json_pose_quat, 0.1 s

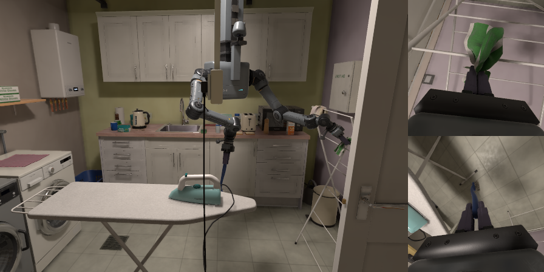R 298 -183 959, 15 -23 -96, -54 80 -27, 14. L 653 515 1100, 42 58 -69, -81 58 0, 6. Base. Camera 1600 -962 1497, -88 42 -23, 43 90 0
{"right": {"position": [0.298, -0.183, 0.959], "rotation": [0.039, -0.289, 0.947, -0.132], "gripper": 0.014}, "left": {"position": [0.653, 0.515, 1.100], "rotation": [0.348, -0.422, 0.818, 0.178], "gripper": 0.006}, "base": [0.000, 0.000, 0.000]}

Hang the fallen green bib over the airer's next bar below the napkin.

{"right": {"gripper": 0.000}, "left": {"position": [0.656, 0.518, 1.087], "rotation": [0.336, -0.424, 0.823, 0.174]}}
